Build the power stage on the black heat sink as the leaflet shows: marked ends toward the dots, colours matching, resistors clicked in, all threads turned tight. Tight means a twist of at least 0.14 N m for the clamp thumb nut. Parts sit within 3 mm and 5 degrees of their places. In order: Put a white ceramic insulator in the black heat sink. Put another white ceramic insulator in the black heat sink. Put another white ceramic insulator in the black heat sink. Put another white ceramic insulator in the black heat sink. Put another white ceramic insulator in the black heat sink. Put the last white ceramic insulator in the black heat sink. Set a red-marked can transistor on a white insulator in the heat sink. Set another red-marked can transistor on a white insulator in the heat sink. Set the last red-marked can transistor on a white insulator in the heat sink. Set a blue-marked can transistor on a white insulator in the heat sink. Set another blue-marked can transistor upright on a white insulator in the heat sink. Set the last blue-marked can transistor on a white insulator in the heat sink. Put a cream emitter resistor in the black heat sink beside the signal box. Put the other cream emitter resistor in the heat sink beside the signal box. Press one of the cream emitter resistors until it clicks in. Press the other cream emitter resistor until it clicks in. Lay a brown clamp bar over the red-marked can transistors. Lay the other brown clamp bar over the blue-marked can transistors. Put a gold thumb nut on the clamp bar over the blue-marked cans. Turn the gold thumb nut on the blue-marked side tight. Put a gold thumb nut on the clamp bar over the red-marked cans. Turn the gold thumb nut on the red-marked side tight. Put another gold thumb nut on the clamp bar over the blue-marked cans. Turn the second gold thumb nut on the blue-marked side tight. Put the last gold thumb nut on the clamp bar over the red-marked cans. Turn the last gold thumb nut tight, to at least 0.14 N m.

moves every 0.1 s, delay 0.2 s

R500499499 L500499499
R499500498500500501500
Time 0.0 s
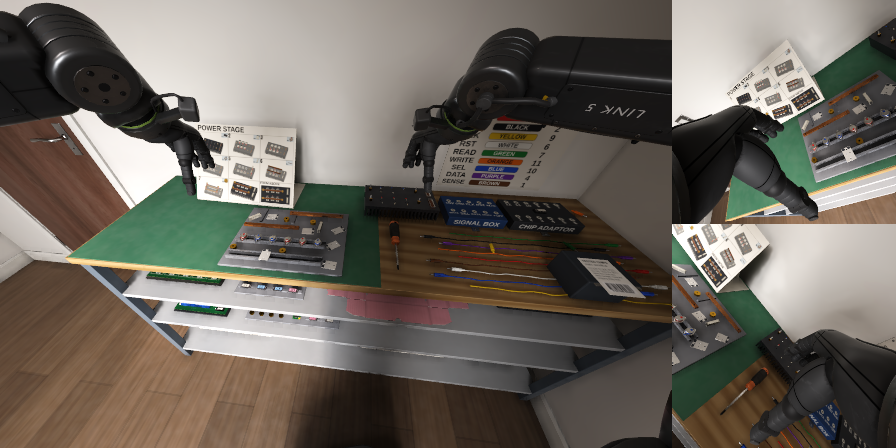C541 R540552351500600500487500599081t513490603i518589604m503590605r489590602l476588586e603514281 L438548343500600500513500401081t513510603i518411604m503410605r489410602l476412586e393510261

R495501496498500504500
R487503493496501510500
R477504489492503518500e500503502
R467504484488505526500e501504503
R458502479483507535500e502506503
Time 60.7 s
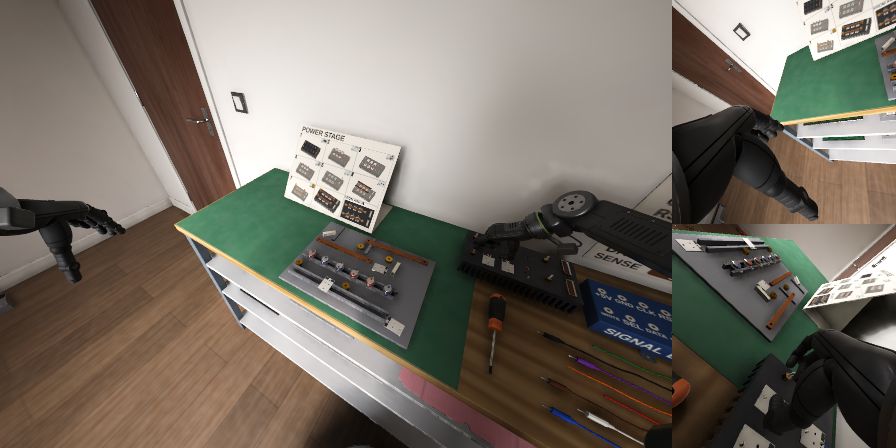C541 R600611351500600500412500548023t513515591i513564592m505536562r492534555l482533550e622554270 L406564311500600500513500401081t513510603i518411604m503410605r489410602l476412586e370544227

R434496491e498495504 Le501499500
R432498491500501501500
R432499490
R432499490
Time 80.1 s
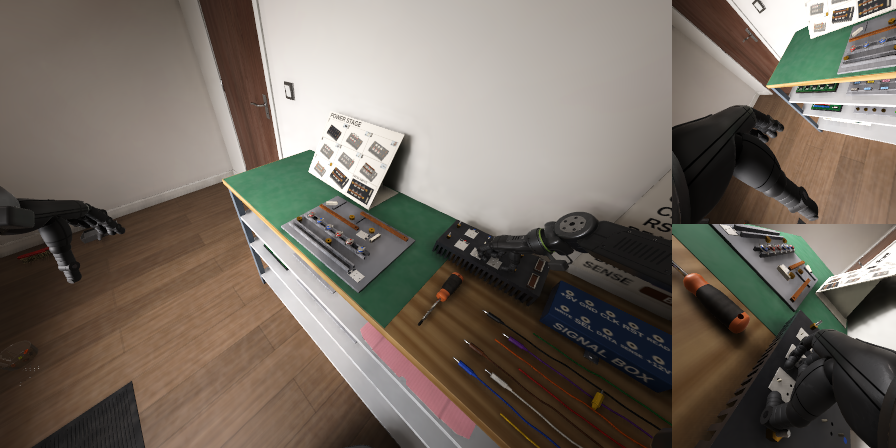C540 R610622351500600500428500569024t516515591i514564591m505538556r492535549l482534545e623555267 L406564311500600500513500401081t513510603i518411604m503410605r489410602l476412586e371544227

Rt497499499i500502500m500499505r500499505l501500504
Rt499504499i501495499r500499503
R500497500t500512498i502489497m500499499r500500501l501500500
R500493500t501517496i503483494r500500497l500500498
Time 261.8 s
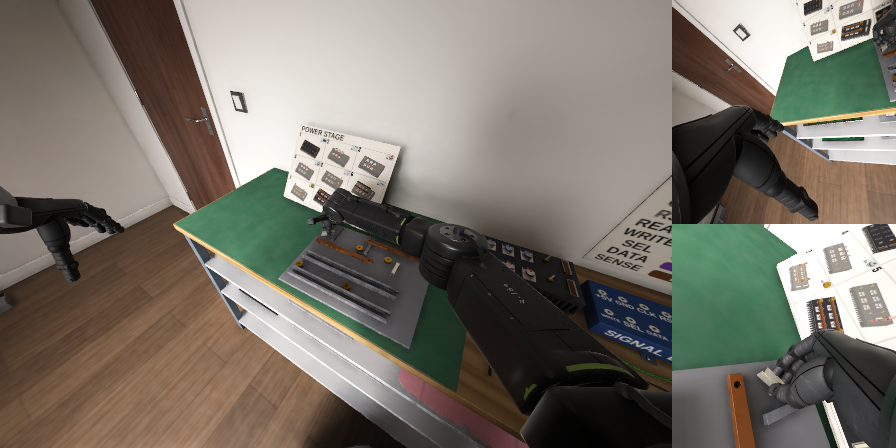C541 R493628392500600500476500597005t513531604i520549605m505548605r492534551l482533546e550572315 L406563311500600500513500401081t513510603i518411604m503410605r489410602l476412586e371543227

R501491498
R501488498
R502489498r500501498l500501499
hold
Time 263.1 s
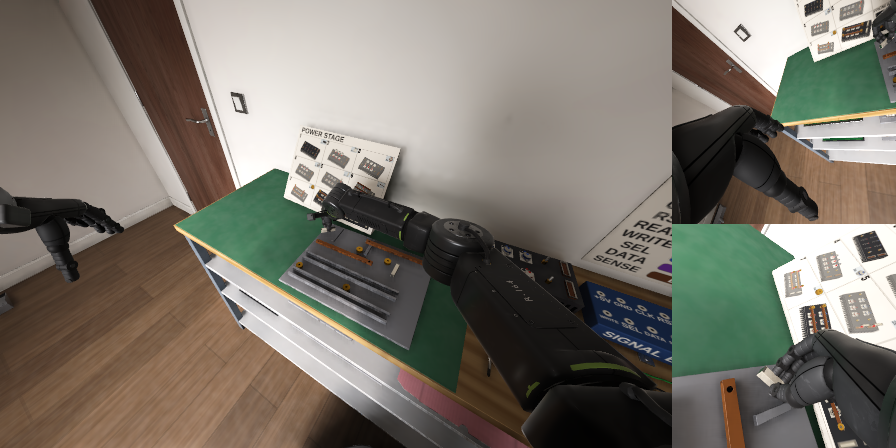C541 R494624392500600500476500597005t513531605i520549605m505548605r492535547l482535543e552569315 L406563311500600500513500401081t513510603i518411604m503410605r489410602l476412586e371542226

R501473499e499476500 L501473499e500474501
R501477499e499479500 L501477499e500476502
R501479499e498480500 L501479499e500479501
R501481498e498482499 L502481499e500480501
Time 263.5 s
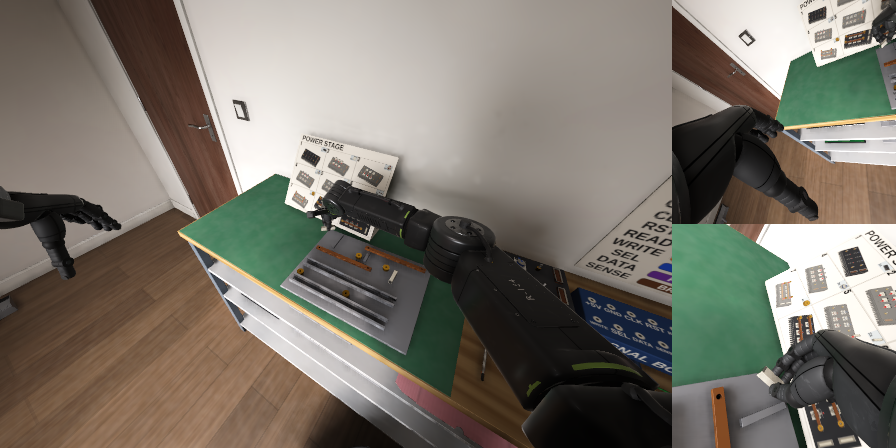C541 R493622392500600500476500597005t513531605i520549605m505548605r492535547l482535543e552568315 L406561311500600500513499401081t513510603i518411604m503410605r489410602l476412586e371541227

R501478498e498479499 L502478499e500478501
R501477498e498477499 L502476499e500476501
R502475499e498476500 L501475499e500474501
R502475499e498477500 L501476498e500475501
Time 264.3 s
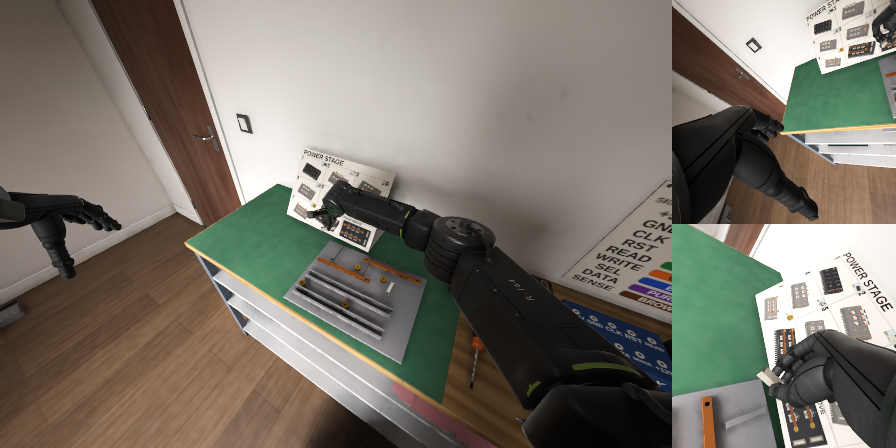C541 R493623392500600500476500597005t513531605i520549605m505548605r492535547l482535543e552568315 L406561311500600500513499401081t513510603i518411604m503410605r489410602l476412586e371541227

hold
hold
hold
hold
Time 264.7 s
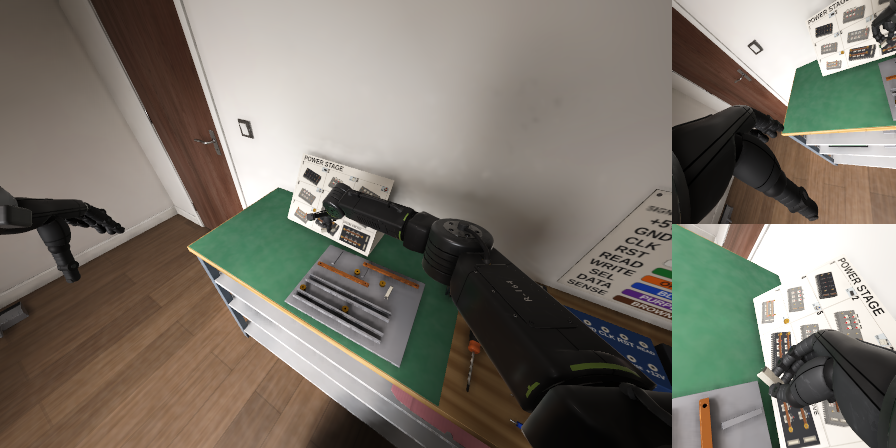C541 R494625392500600500476500597005t513531605i520549605m505548605r492536547l482535543e552570315 L406563311500600500513500401081t513510603i518411604m503410605r489410602l476412586e371543226

B496496500
B488486501
R503498497 B478475503
R507497495501500501500 B470465503
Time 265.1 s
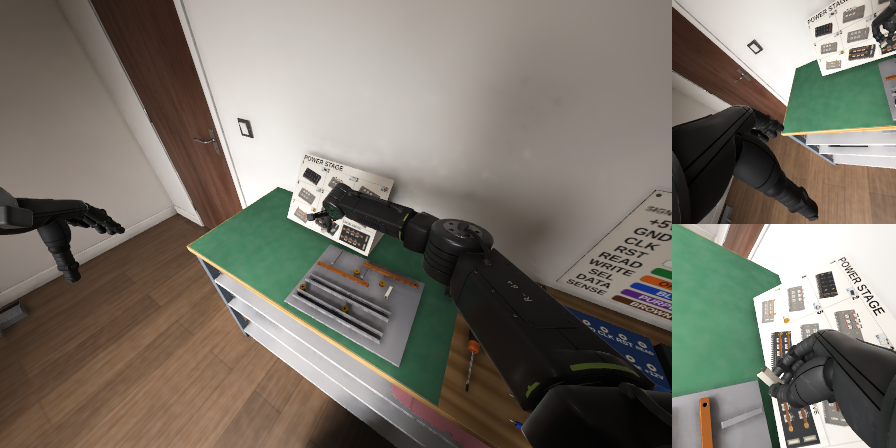C541 R494625392501600500476501597005t513531605i520549605m505548605r492536547l482535543e554570314 L407564310501600499513499401081t513510603i518411604m503410605r489410602l476412586e373543225

R507496495 B466460503
B465458504
B467461504
B473469503
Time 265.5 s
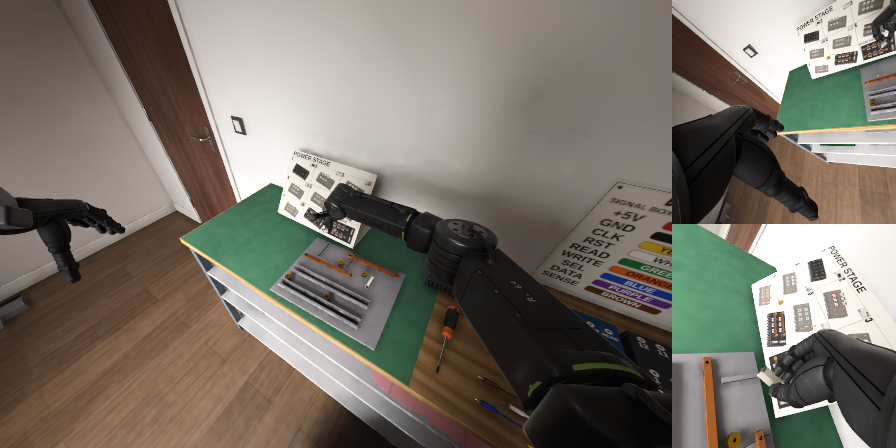C540 R494624392500600501476499597005t513531605i520549605m505548605r492536547l482535543e552570316 L407563310500600500513500401081t513510603i518411604m503410605r489410602l476412586e370543227

L495502502 B482480502
B492491501
hold
hold
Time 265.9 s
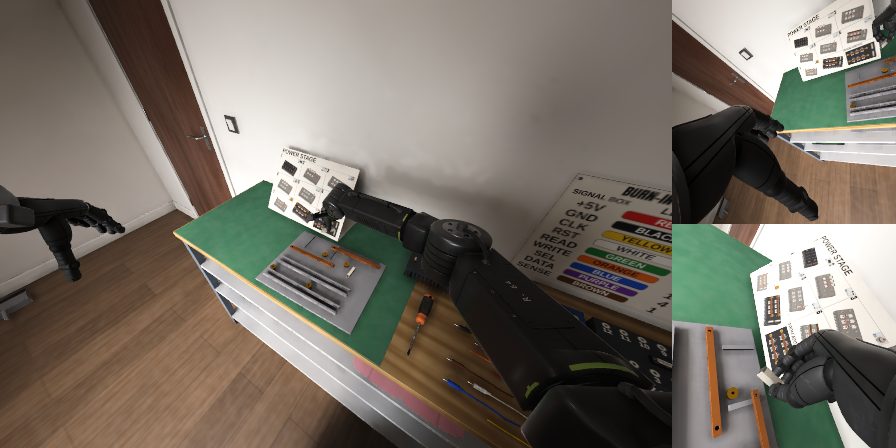C540 R493624393499600501475499597005t513531605i520549605m505548605r492536547l482535543e549570316 L405563311500600500513500401081t513510603i518411604m503410605r489410602l476412586e369543228

hold
hold
hold
Rt500514495m500493497
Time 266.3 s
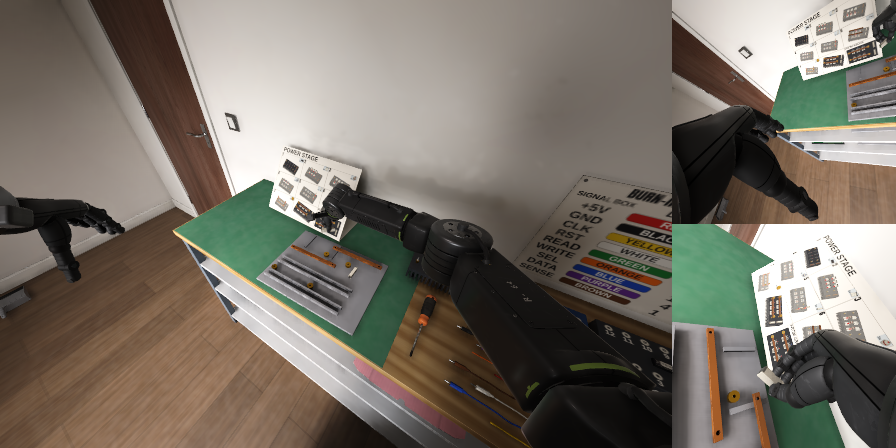C541 R494625392500600500476500597005t513531605i520549605m505548605r492536547l482535543e553570314 L406564311501600499513499401081t513510603i518411604m503410605r489410602l476412586e372543226

hold
hold
R500500499
hold
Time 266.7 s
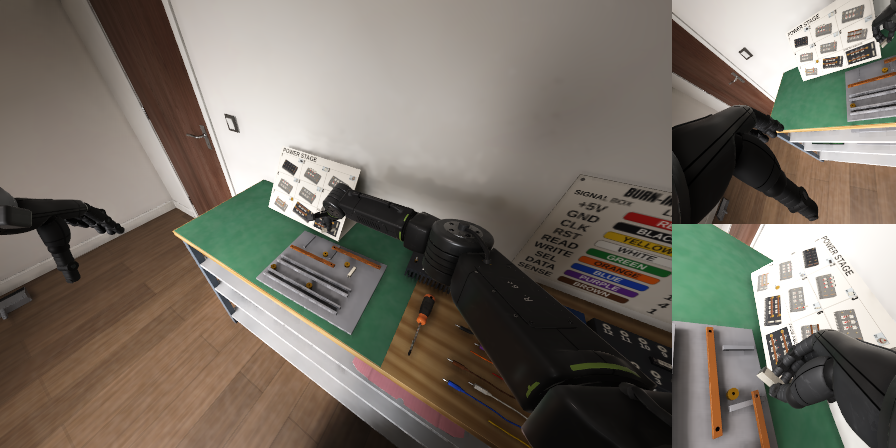C541 R493625392500600500476500597005t512531605i520549605m506549606r492536547l482535543e552570315 L406563311500600500513500401081t513510603i518411604m503410605r489410602l476412586e371543226

hold
R513500495500498500500
R524501491500496500500
R540503486500493500500
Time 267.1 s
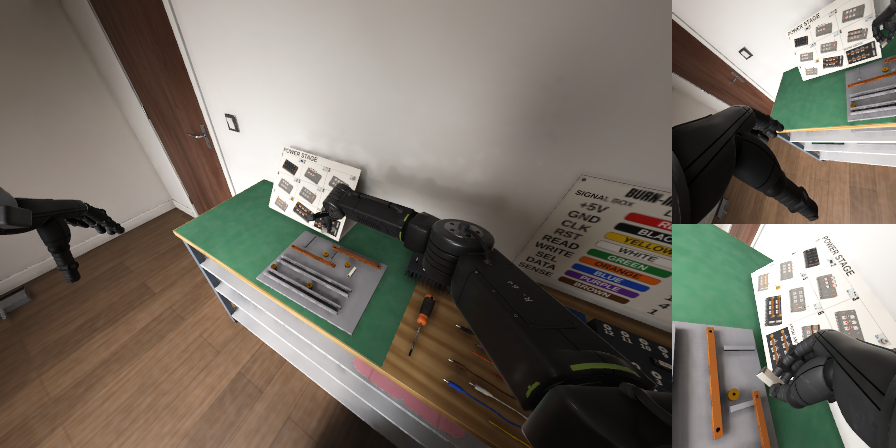C541 R494625392500600500475500597005t512531605i520549605m506549606r492536547l482535543e553570315 L406563311500600500513500401081t513510603i518411604m503410605r489410602l476412586e371543226

R552505482500490500500
R561506478500488500500
R565506477500487500500e565500480
R567506476500487500500e563496476
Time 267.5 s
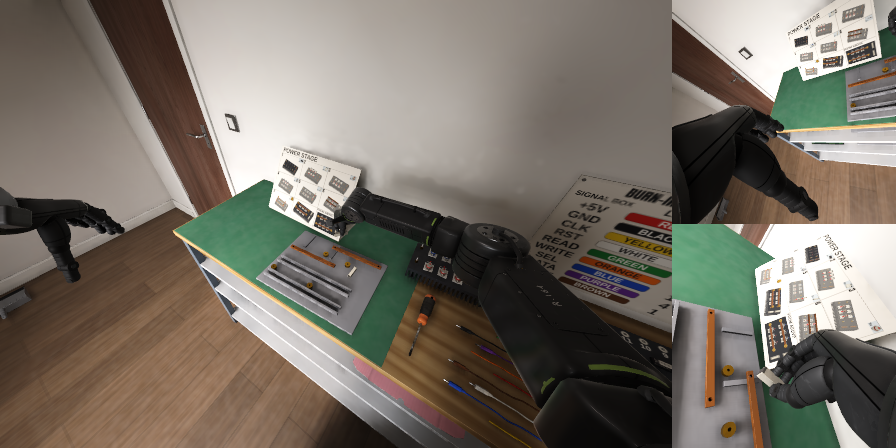C541 R509626387500600501465499594005t512531605i520549605m506549606r492536547l482535543e571572312 L406563311500600500513500401081t513510603i518411604m503410605r489410602l476412586e371543226

R567507476500487500500
R567507476500488500500
R567507476500488500500
R567507476500487500500
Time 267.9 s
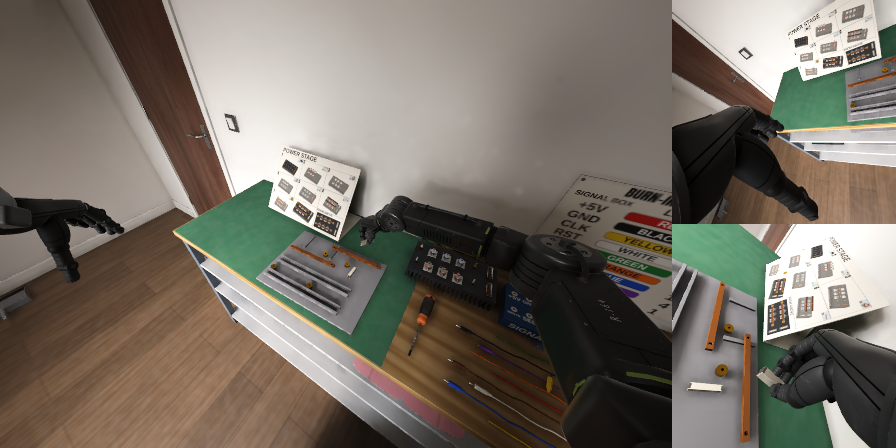C541 R531629379500600502452499588005t512531605i520549605m506549606r492536547l482535543e592571303 L406563311500600500513500401081t513510603i518411604m503410605r489410602l476412586e371543226

R567507476500487500500
R567506477500487500500
R567507477500487500500
R567506477500487500500t502514494m499492496
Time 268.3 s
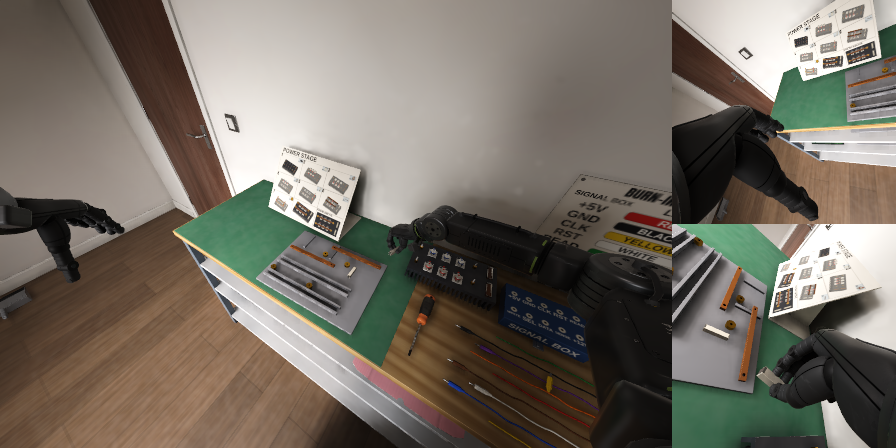C541 R553631372500600502439498580005t512531605i520549605m506549606r492536547l482535543e606569291 L406563311500600500513500401081t513510603i518411604m503410605r489410602l476412586e371543226

R566506477500487499500
R566506477500487499500
R566507476500487499500
R566506477500487500500
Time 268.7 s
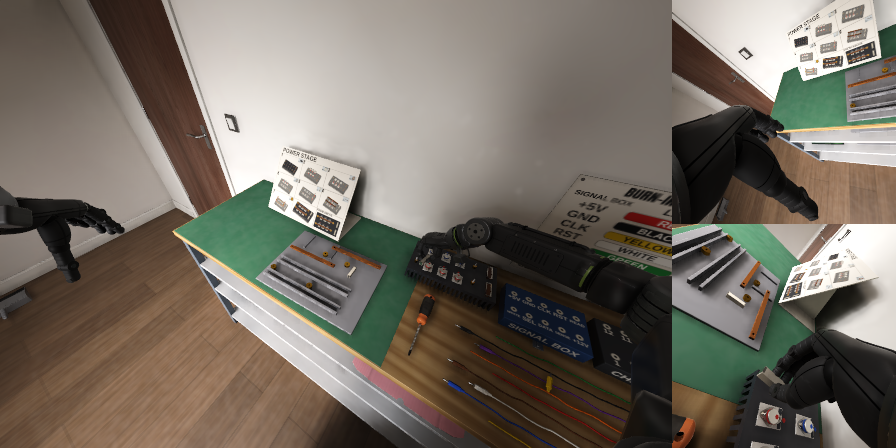C541 R576633364500600502428499570005t513531604i520549605m506548605r492536547l482535543e615569281 L406563311500600500513500401081t513510603i518411604m503410605r489410602l476412586e370543227

R565506477501487500500e509498486
R565506477501487500500e506498489
R564507477501487500500e503500494
R562511478500488500500
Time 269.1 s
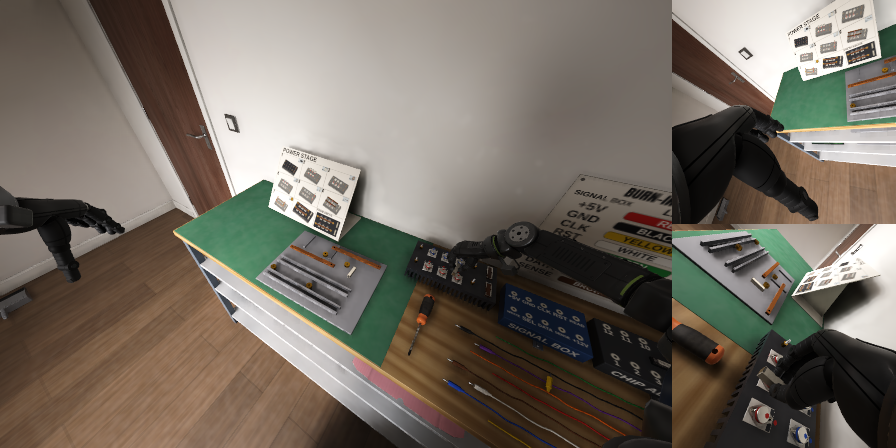C541 R598636357500600503419498558005t513531604i520549605m506548605r492536547l482535543e618568274 L406563311500600500513500401081t513510603i518411604m503410605r489410602l476412586e370543227

R555515480500489500500
R539518486500492499500
R522519491
R509516495500498499500
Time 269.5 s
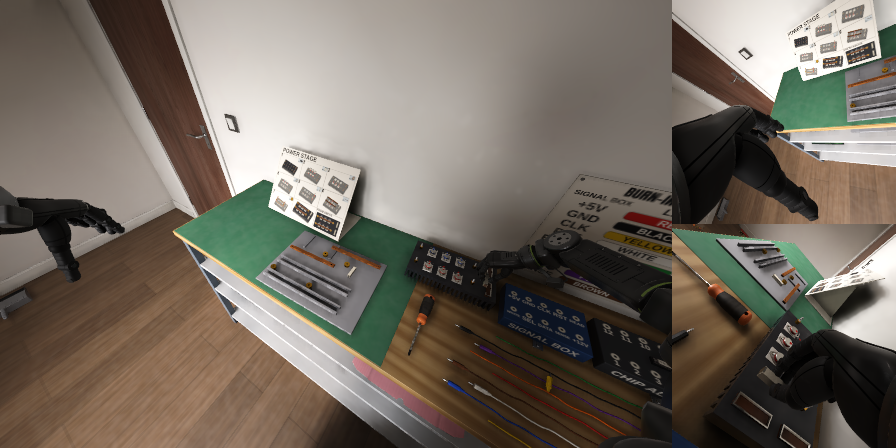C541 R617641350499600503412498547005t513531604i520549605m506548605r492536547l482535543e617571275 L406563311500600500513500401081t513510603i518411604m503410605r489410602l476412586e370543227

R503512497
hold
R500503499
hold
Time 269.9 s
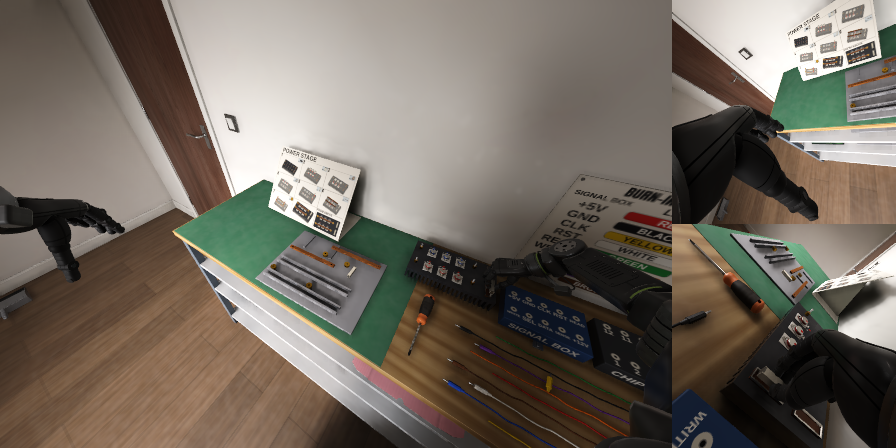C541 R620645349499600503411498546005t513531604i520549605m506548605r492536547l482535543e616573277 L406563311500600500513500401081t513510603i518411604m503410605r489410602l476412586e370543227

hold
hold
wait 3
R498499499
hold
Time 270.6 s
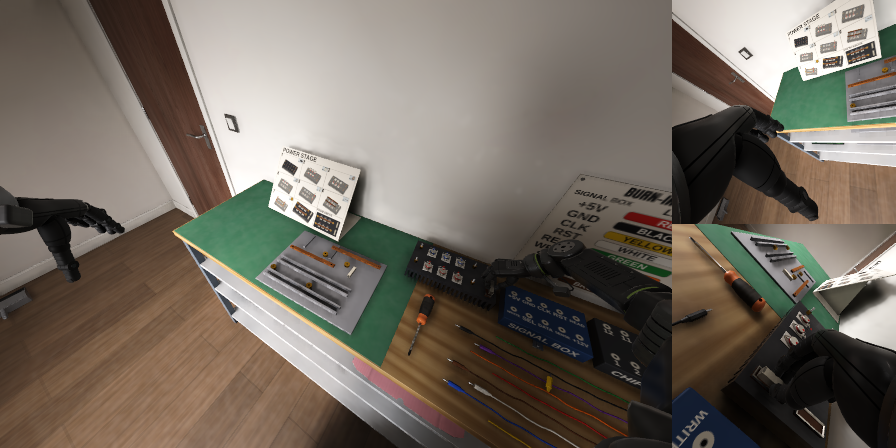C541 R620646349500600503411498546005t513531604i520549605m506548605r492536547l482535543e615574277 L406563311500600500513500401081t513510603i518411604m503410605r489410602l476412586e370543227

hold
hold
R499499499501500501500
R499500499502500502500
R500500499502501503500
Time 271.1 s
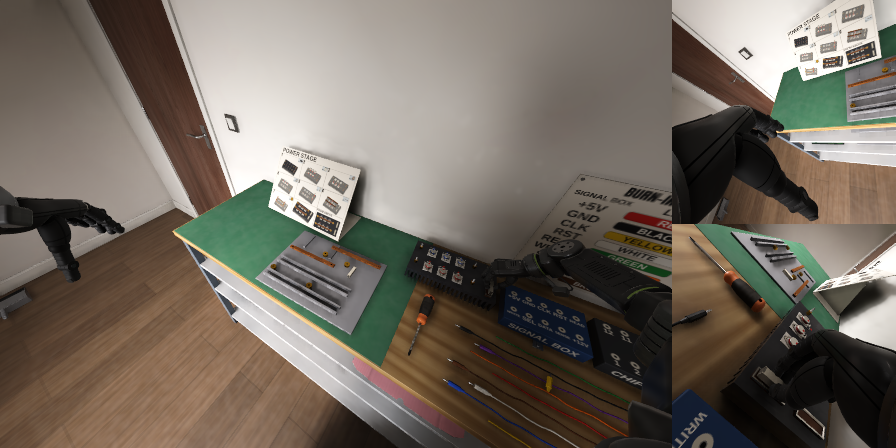C541 R619646349500600503411498546005t513531604i520549605m506548605r492536547l482535543e615574277 L406563311500600500513500401081t513510603i518411604m503410605r489410602l476412586e370543227

R500500500502501504500
hold
hold
hold
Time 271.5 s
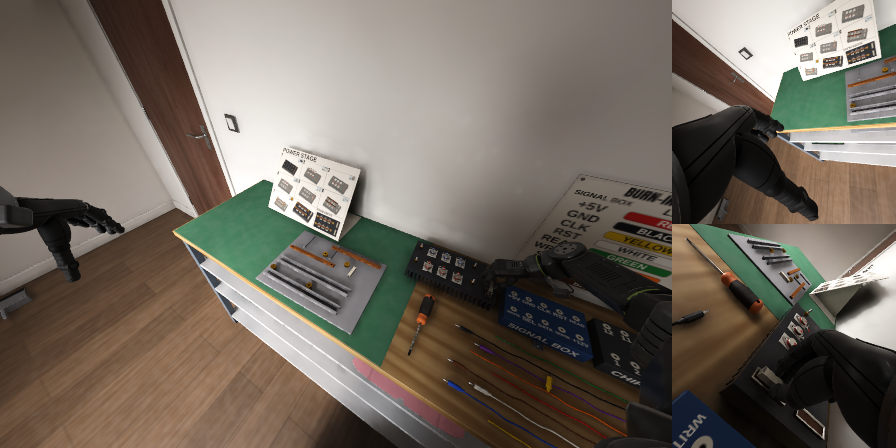C541 R619646350496600505412494547005t513531604i520549605m506548605r492536547l482535543e615575277 L406563311500600500513500401081t513510603i518411604m503410605r489410602l476412586e370543227

R499499498
hold
Rt501514496
hold
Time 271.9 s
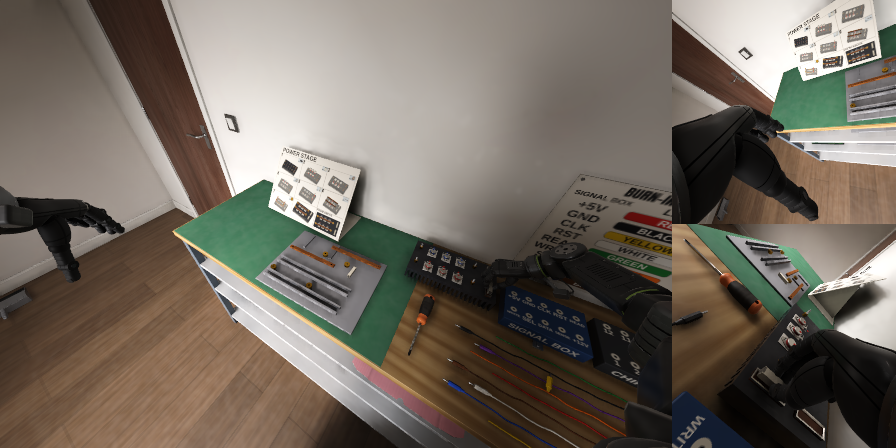C541 R619646350495600506412493547005t513531604i520549605m506548605r492536547l482535543e615575277 L406563311500600500513500401081t513510603i518411604m503410605r489410602l476412586e370543227

hold
R500500499
R501501499500500501500
R500502499
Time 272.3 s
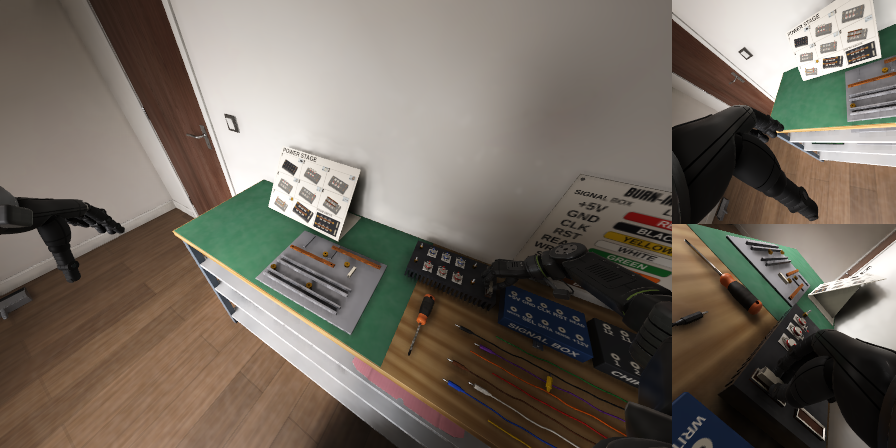C541 R619646350495600505412493547006t513531605i520549605m506548605r492536547l482535543e615575277 L406563311500600500513500401081t513510603i518411604m503410605r489410602l476412586e370543227

R500503499
hold
R500502499
hold
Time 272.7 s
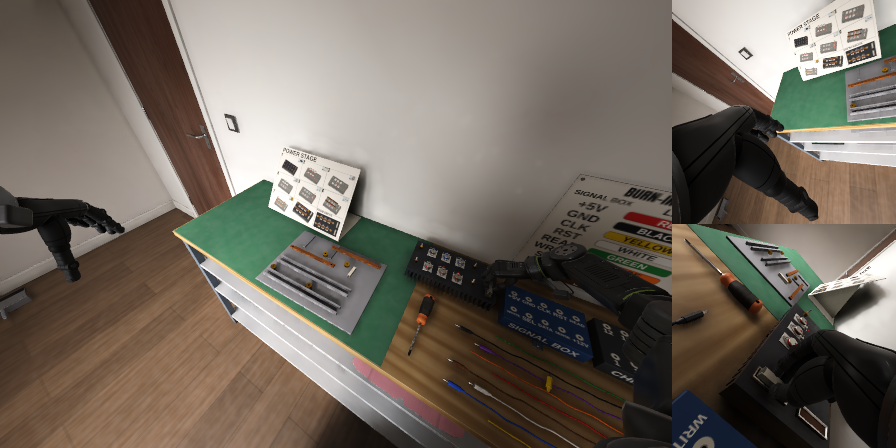C541 R619647350494600505412493547006t513531605i520549605m506548605r492536547l482535543e614576278 L406563311500600500513500401081t513510603i518411604m503410605r489410602l476412586e370543227

hold
hold
hold
hold
R500500499
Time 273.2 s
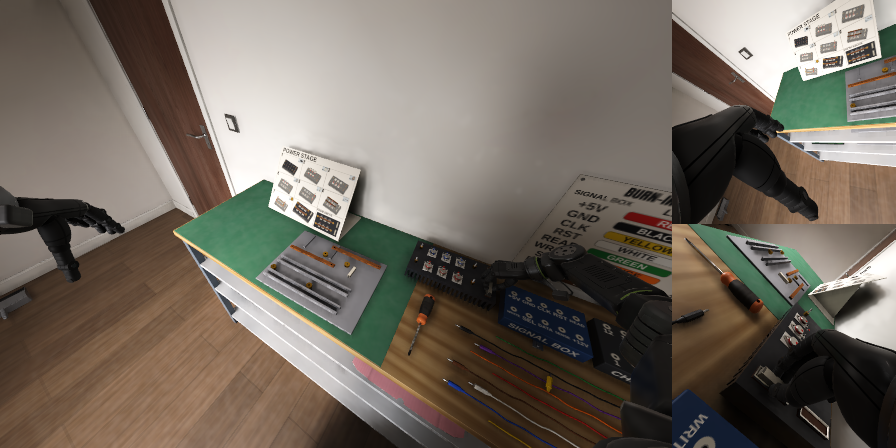C541 R619647350494600505412493547005t513531605i520549605m506548605r492536547l482535543e614576278 L406563311500600500513500401081t513510603i518411604m503410605r489410602l476412586e370543227

hold
hold
Rt501507498i500496499m500496499
Rt501500500i500499500m500499500
Rt500499500i500501500m500501500
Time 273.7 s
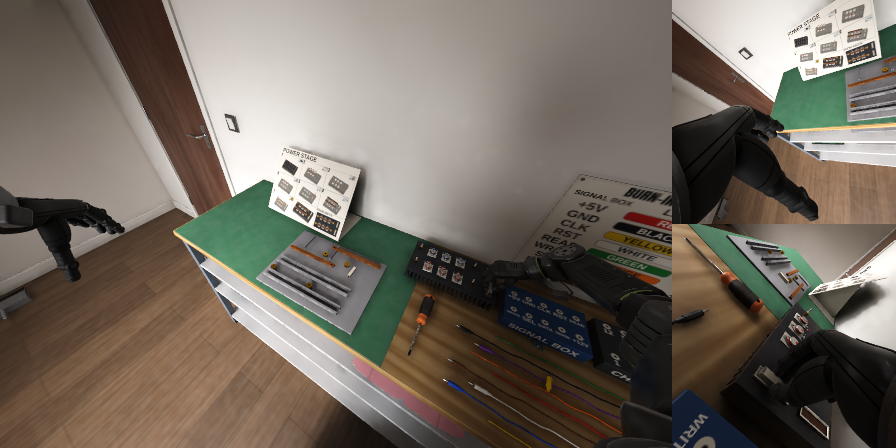C541 R619647350494600505412493547006t513531605i520549605m506548605r492536547l482535543e614576279 L406563311500600500513500401081t513510603i518411604m503410605r489410602l476412586e370543227

Rt500498500i499502500m500502500
Rt500498500i500502500
Rt500497500i500503500m500503500
Rt500496500i500504500m500504500r500500501l500500501
